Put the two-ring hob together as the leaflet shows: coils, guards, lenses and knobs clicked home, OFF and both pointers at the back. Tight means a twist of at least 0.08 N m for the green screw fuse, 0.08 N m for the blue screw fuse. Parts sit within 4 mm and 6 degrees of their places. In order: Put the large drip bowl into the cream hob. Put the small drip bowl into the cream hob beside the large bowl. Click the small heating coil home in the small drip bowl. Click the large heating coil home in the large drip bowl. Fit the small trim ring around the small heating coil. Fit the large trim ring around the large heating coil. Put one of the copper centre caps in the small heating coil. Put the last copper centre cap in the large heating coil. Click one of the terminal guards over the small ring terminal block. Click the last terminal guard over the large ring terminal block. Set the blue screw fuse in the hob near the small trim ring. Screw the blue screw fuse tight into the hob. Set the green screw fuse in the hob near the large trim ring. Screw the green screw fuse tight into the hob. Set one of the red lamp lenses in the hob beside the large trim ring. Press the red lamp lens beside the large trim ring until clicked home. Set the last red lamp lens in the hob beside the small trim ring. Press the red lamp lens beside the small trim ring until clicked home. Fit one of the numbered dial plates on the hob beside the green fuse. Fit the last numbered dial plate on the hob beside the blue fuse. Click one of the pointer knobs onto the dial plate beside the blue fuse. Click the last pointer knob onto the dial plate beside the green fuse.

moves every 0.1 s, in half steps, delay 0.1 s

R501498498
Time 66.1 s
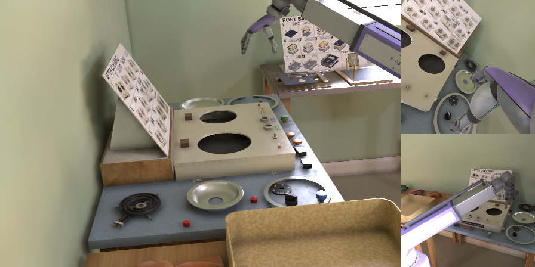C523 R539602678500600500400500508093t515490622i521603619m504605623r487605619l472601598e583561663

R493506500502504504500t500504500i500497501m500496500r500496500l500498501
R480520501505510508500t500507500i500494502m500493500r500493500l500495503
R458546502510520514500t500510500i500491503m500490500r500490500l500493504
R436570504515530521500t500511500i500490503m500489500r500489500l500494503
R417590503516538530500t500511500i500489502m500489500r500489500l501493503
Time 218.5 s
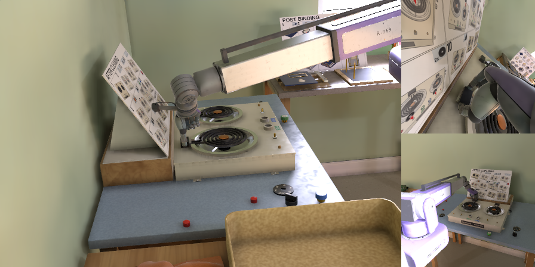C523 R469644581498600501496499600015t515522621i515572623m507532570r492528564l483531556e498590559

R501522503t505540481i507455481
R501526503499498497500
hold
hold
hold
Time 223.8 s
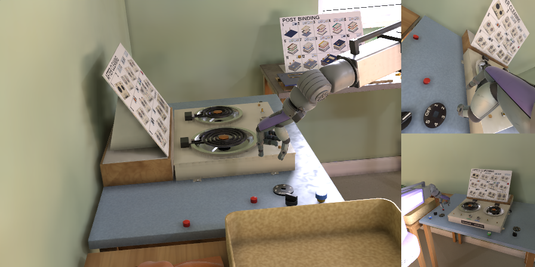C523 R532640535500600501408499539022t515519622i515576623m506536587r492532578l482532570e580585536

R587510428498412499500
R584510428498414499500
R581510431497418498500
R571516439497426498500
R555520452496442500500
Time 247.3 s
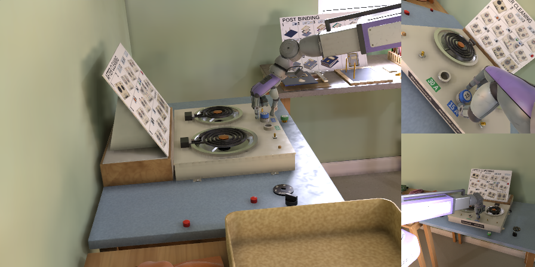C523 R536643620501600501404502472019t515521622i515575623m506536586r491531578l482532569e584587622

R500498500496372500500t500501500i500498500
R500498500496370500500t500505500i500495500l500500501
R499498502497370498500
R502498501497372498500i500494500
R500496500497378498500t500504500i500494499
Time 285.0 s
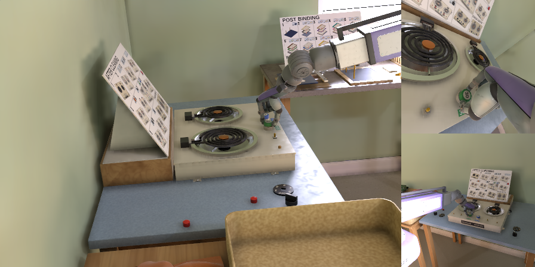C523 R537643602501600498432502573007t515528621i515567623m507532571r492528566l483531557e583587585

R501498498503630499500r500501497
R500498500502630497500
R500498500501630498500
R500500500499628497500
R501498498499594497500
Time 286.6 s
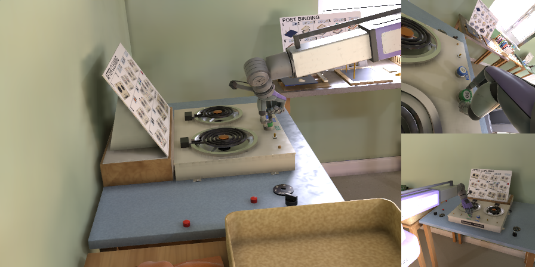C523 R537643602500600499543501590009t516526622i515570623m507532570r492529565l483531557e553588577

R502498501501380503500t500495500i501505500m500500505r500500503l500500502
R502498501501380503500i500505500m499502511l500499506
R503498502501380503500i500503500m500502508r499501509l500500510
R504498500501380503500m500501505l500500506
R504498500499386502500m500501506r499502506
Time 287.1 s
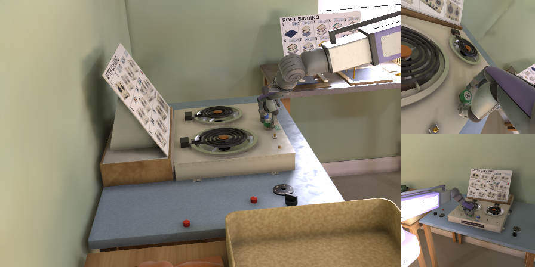C523 R537643602501600500454501589017t515522622i515574623m507533577r492529568l482531560e579587581

R503498502499392502500r500501503l500501502
R501498503498398503500r500501503l500501502
R500496504498402503500m500501503r500501503l500501506
R500496504498396503500t500503501i500494500m499502503l500501505
R501496503499390502500t500504501i500492500
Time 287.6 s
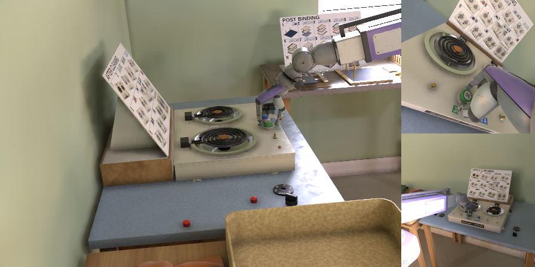C523 R537643602501600500400501506018t515521621i515574623m507534584r491531577l482532567e589587600

R499498502499382502500i500492499
R500498500497380501500t499505500i500493499m500501501
R502498501494406501500t499505500i500499500
R502498501496450500500t499501499i500502500
R502498501498484499500t500507498i501496500m500500499r500499498l501500500
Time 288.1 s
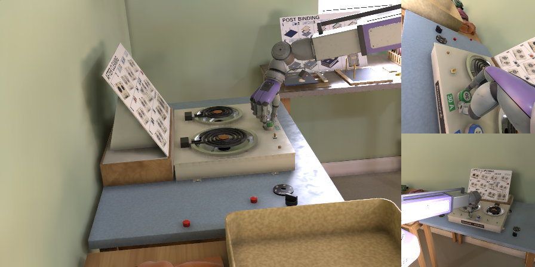C523 R537643602499600501436500423011t516525623i515567623m506536587r491532578l482532570e576588618

Rt501512496i502488498m500498496r500499496l501499497
Rt501517494i502484496l501499496
Rt501514495i502488497m500498496r500499496l502499496
Rt500510498i501492499m501498496r500499496l502500496
R502498501500508500500t500508498i501494499m501498496r500499496l501500496
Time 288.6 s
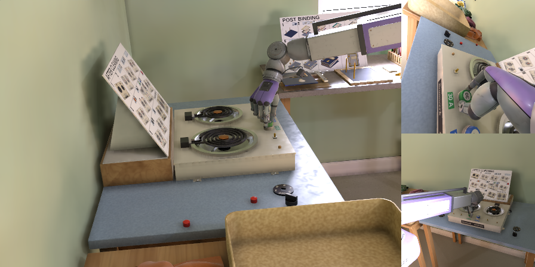C523 R537643602500600500442500419008t516527622i515566622m506535583r491531575l483531566e574588620

R500498500500548500500m500499496r500499496l501499496
R500500500500592500500m500499496r500499496l500500497
R502498501500616500500m500499496r500499496l500500497
R503498502500616500500t501512497i501491498m500499496r500499496
R502498501502604501500t502513497i501489498m500499496r500499496l500500498
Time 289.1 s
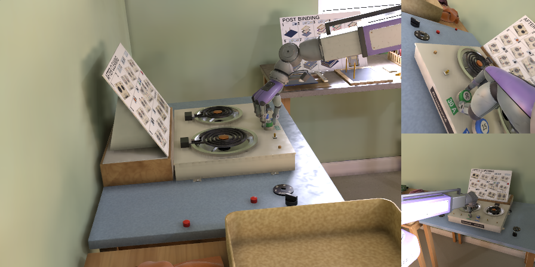C523 R537643602501600500409501457008t515527622i516566623m507533577r492529570l483531560e584588611

R502498501501588503500t502514496i501487497m500500496r500500496l501500498
R500498500502578501500t502515496i502484497r500500496
R502498501502576501500t502517495i502483496m500500497
R502498501503576499500m500500497r500500497
R502498501503576499500r500500497
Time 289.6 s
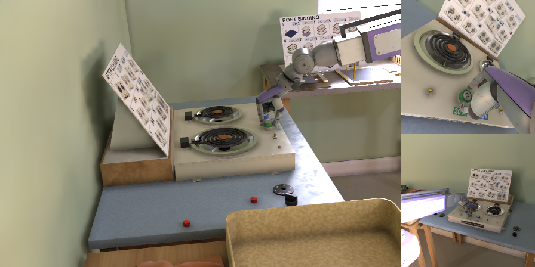C523 R537643602500600499406500533007t515528622i515567623m507532572r492529566l484531557e589587594

R501498503503576499500t503516495
R501498503500578500500
R502498501501576498500
R502498501501576498500
R502498501501576498500
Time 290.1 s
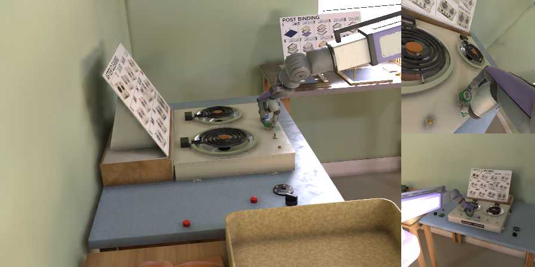C523 R537644602499600499445501584006t515528622i515567623m507532570r492528565l484531557e580588582

R502498501501576498500
R502498501501578498500
R503498499499576497500
R503498499499576497500t506516494
R504498500499576497500
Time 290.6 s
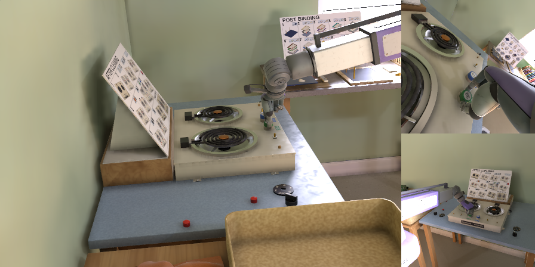C523 R537644602499600500507500600006t512528622i515567623m507532570r492528565l484531557e564588576

R503498499499562497500t510516495
R500498500500472500500
hold
hold
hold
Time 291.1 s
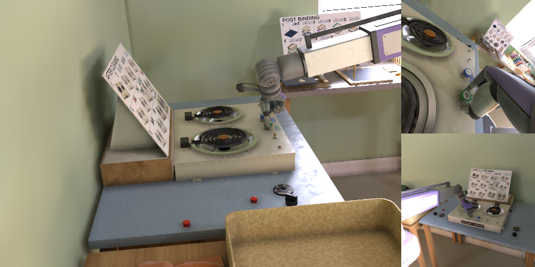C523 R538643602500600500522500598006t517529622i515567623m507532570r492528565l484531557e560588575

R499498502
R499498502499508502500t503515495i502483496
R497498501500520500500
R496498502500530500500
R499498502500534500500
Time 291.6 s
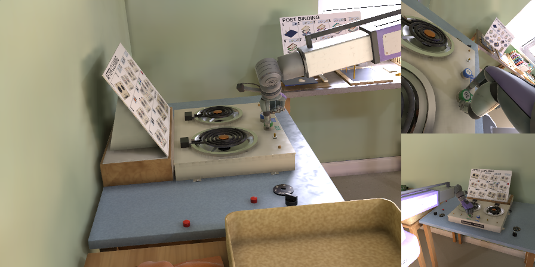C523 R537643602499600500527500596006t515529622i515567623m507532570r492528565l484531557e558588576

R499498502500530500500
hold
Rt509515495
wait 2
R502500501t505508498i501492499r500500499l500500501
Rt499500500i500501500r500500499l499500500
Rt500499500r499500500l501500500
R502498501r499500500l501500500
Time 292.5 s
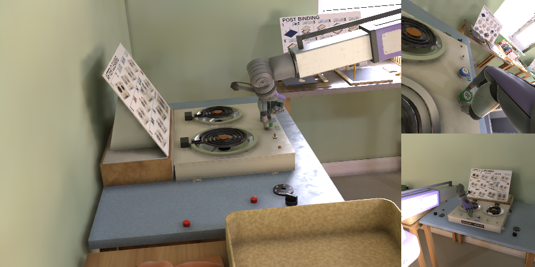C523 R537644602499600500544500590007t511528622i515569623m507532570r492528565l483531556e553589577

R502496501t501499500i500501500r501500500l501500500
R502494501t501499500r501500500
R502486501t501495500i500505500m500500501l500500501
R502478501t502494500i500505500m500500503r499500504l499500505
R502470501t502495500i500504500m500502511r499502509l500499507
R502468501t502498500i500501500m500501508l499501509
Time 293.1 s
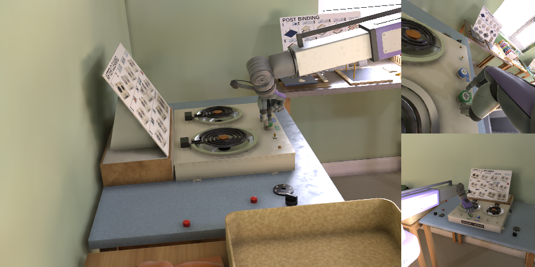C523 R537641602500600500544500590014t512523622i515573623m507532571r493528566l483531557e553587577

R502476501t502499500m500501509l500501505
Rm500501506r499501505l499502507
Rl500501506
Rm499501503l500501502
Rm499501503r500501501l500501502
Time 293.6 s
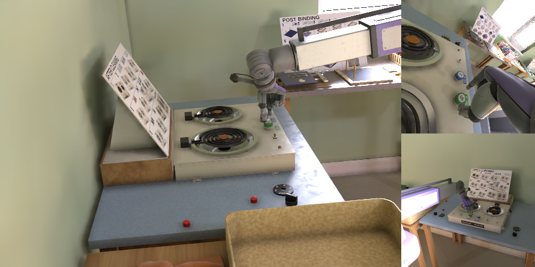C523 R537637602500600500544500590018t515521622i515574623m507534583r491531577l482532568e553583577

R500498493500494500500t500503500i500496500m499502503l500501502
R496496476500484500500t500504500i500495500
R489494447500464500500t500504500
R479496418500442500500t500502500i500496500
R473500394500426500500t501507499i501491499m500500498r500499497l501500499
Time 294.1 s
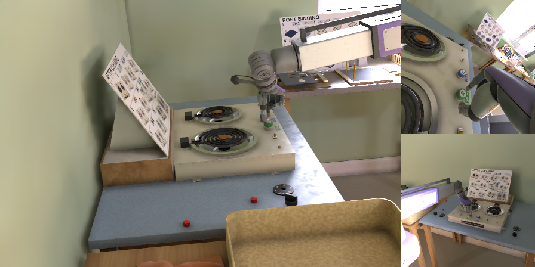C523 R536637597500600500533500594014t515524622i515570623m506536587r491532579l482532570e555583572

R472506382499418502500t500501500i499500500m500501500r500500499l500500501
R471510376499416502500l500500501
R471512376499414502500m500500501
R469514375499412502500i500502500
R471514376497414501500
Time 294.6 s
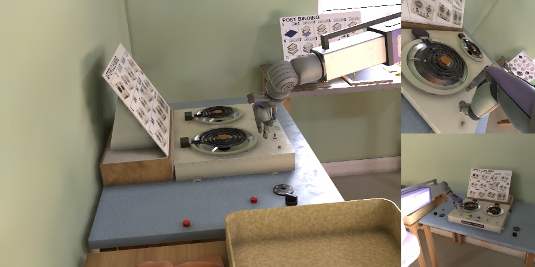C523 R529638571500600501472500596011t515527621i515568623m506537586r491532578l482532570e566584549

R471514376497414501500
R469516375497412501500
R469516375499412502500
R470516378496414502500
R472520389496422502500
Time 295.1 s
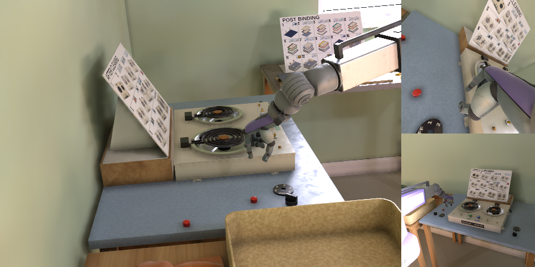C523 R521643536501600501410500544011t515526622i515569623m506536587r491532578l482532570e570588535

R476524408497434501500
R483526434497454501500
R491522466497474501500
R498516489
R501506498497496501500
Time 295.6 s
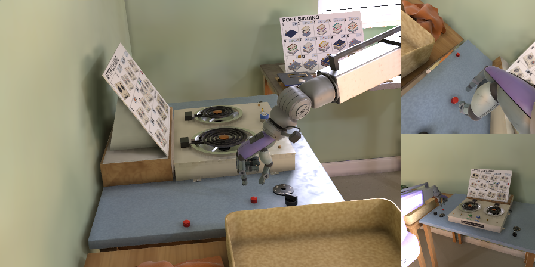C523 R516649516500600501400500498011t515526622i515569623m506536587r491532578l482532570e566593529

hold
hold
hold
hold
R502512501
R502528501500502500500
